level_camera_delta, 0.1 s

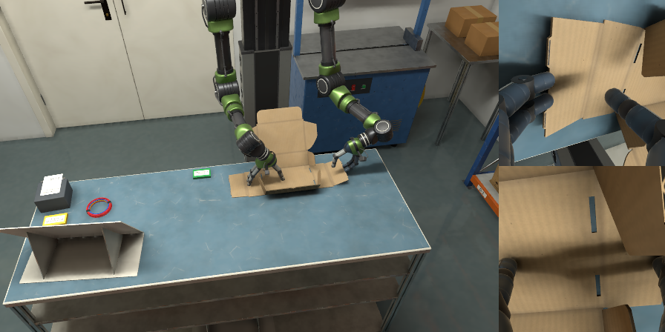R 41 1239 1207, 1 100 -1, -99 1 -12, 126, tips 0 -74 146, 12 77 146, -12 77 145. L 366 1199 1245, -44 89 -6, -87 -45 -20, 49, tips 0 31 146, 12 -34 147, -12 -35 147. Base. Camera 2055, -2 69 72, 100 3 0

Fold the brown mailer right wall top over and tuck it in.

R499511502501499501492t500504501i500494502m500494502 L481483498500500502485t500500500i500510499m500514498 B500500500
